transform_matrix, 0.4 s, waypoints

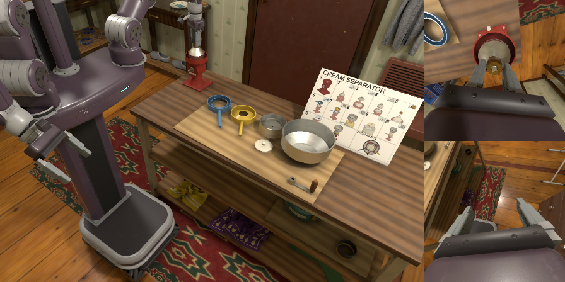R 268 -252 310, 64 24 -73, 35 -94 0, 94. L -7 694 258, 1 2 -100, -88 47 0, 38. Base. Camera 900 -514 933, -41 61 -68, 83 56 1
right matrix: 0.683 0.353 0.639 0.268 0.258 -0.936 0.241 -0.252 0.683 0.000 -0.730 0.310; gripper: 0.094
left matrix: -0.472 -0.881 0.006 -0.007 -0.881 0.472 0.018 0.694 -0.018 0.004 -1.000 0.258; gripper: 0.038
base: 0.000 0.000 0.000

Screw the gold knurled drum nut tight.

right matrix: 0.683 0.353 0.639 0.268 0.258 -0.936 0.240 -0.252 0.683 0.001 -0.731 0.310
left matrix: 0.413 -0.911 -0.001 -0.007 -0.911 -0.413 0.015 0.694 -0.014 -0.005 -1.000 0.259
